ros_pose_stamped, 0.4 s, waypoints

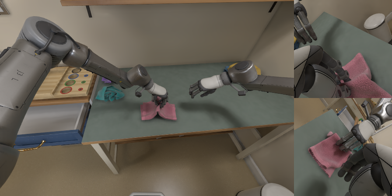R 627 -287 901, 29 15 -95, -7 99 14, 42, tips 14 21 134, 25 80 135, 7 80 135, -11 80 131. L 603 -70 850, 6 -1 -100, 4 100 -1, 0, tips 18 -46 133, 27 -61 135, 6 -62 135, -11 -56 131. Base. Head 0 46. Camera 137 -2 1391, 69 0 -72, 0 -100 0
right_pose: {position: {x: 0.6272, y: -0.2869, z: 0.9011}, orientation: {x: -0.026, y: 0.986, z: 0.073, w: 0.149}}
right_gripper: {position: 0.0419}
right_thumb: {thumb_x: 0.0138, thumb_y: 0.0215, thumb_z: 0.1338}
right_index: {index_x: 0.0250, index_y: 0.0796, index_z: 0.1354}
right_middle: {middle_x: 0.0065, middle_y: 0.0796, middle_z: 0.1354}
right_ring: {ring_x: -0.0115, ring_y: 0.0801, ring_z: 0.1314}
left_pose: {position: {x: 0.6032, y: -0.0699, z: 0.8497}, orientation: {x: 0.019, y: 0.999, z: -0.007, w: 0.028}}
left_gripper: {position: 0.0000}
left_thumb: {thumb_x: 0.0179, thumb_y: -0.0459, thumb_z: 0.1326}
left_index: {index_x: 0.0274, index_y: -0.0613, index_z: 0.1355}
left_middle: {middle_x: 0.0057, middle_y: -0.0619, middle_z: 0.1353}
left_ring: {ring_x: -0.0114, ring_y: -0.0558, ring_z: 0.1315}
base: {forward: 0.0000, left: 0.0000, turn_left: 0.000}
head: {pan: 0.001, tilt: 0.801}

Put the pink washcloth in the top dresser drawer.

right_pose: {position: {x: 0.6278, y: -0.2863, z: 0.9007}, orientation: {x: -0.031, y: 0.986, z: 0.070, w: 0.145}}
right_thumb: {thumb_x: 0.0136, thumb_y: 0.0209, thumb_z: 0.1339}
right_index: {index_x: 0.0249, index_y: 0.0793, index_z: 0.1354}
right_middle: {middle_x: 0.0066, middle_y: 0.0795, middle_z: 0.1354}
right_ring: {ring_x: -0.0115, ring_y: 0.0799, ring_z: 0.1314}
left_pose: {position: {x: 0.6025, y: -0.0677, z: 0.8859}, orientation: {x: 0.017, y: 0.999, z: -0.012, w: 0.025}}
left_thumb: {thumb_x: 0.0218, thumb_y: -0.0783, thumb_z: 0.1146}
left_index: {index_x: 0.0214, index_y: -0.0393, index_z: 0.1248}
left_middle: {middle_x: 0.0055, middle_y: -0.0494, middle_z: 0.1296}
left_ring: {ring_x: -0.0114, ring_y: -0.0556, ring_z: 0.1314}
base: {forward: 0.0006, left: 0.0000, turn_left: 0.000}
head: {pan: 0.006, tilt: 0.793}
